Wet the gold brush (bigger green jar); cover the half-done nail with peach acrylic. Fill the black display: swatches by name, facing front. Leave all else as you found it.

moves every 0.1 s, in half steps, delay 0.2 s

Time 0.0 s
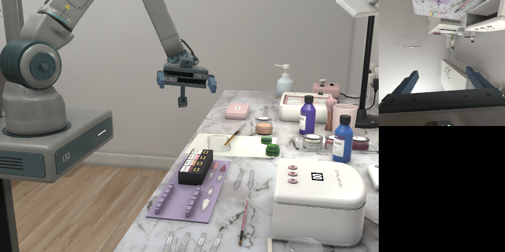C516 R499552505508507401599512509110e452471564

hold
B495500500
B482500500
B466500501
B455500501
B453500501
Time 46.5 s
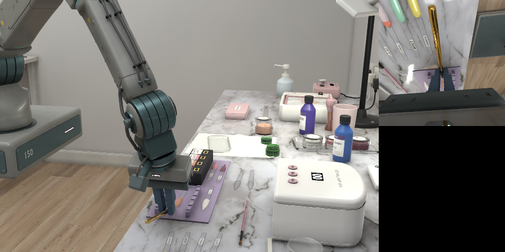C516 R488605452508594533403500525008e440485474

R518482501
R533484506
R527490506
hold
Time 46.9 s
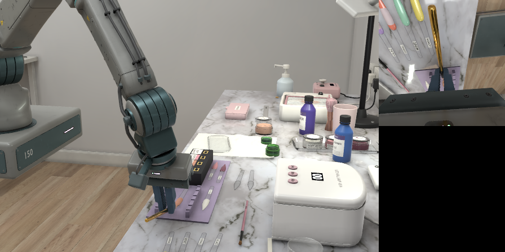C516 R490602451508594533403500525008e441485475

hold
hold
R481504513496502500500
R466508525492502503500
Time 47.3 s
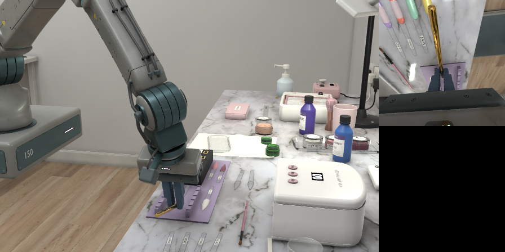C516 R493602452508594533403500525008e441485476

R474506522
R493504513
R502504504
R500506504
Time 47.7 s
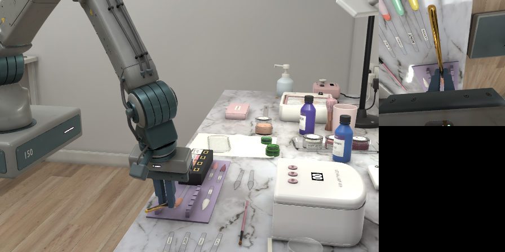C516 R488603456507595530403500526008e440482478

R500504500
R500502494
R497502490
R497504488498500500500
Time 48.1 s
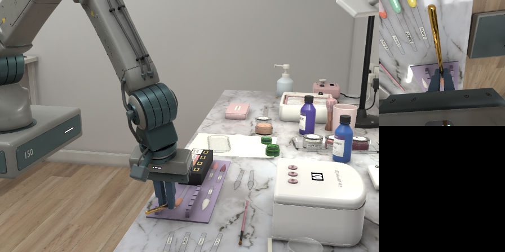C516 R488604456507595530403499526008e440482478

R497504490
R497504490
R497502490
R497502490
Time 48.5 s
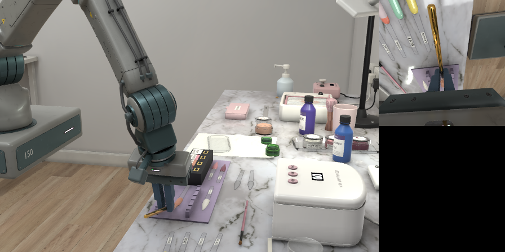C516 R487605454507595529403500526008e440483477

R500502498
R502500504
R503500508
R501500508
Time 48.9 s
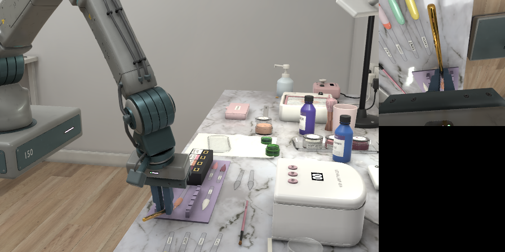C516 R487605453507595529403500526008e440483477

R500500502
R500500496
R497502492
R497502492
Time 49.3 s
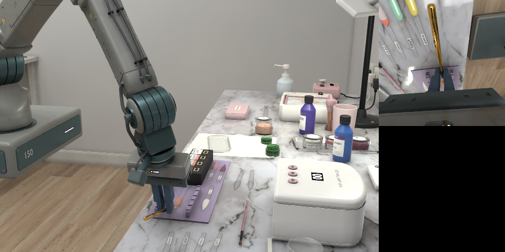C516 R487605454507595529403500526008e440483477

R500500498
R500500504
R503500508
R502500506
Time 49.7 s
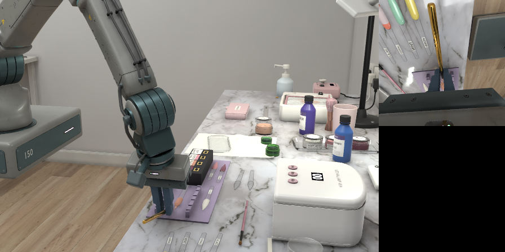C516 R487605453507595529403500526008e440484477

R500500502
R498500496
R497500492
R497500490
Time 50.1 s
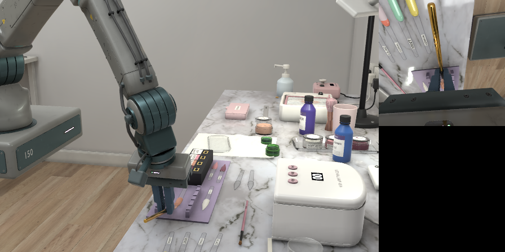C516 R487605454507595529403500526008e440483477

R497494492
R502486494
R520482499
R535486505
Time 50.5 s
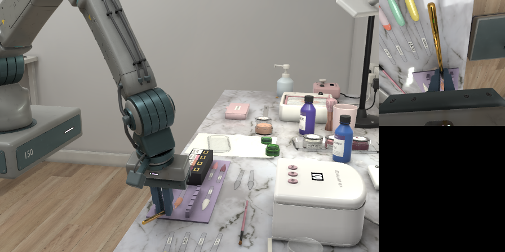C516 R487604452507595529403500526008e440483476

R527492506
hold
hold
R500500500
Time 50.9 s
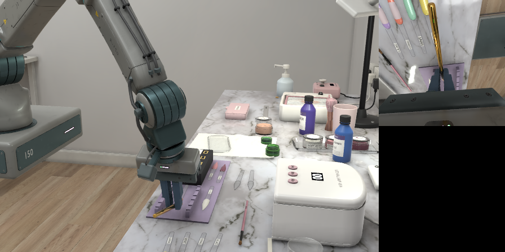C516 R492602452507595529403499526008e442484478

R498500502
R487504511496496500500
R477506520494492500500
R483506519
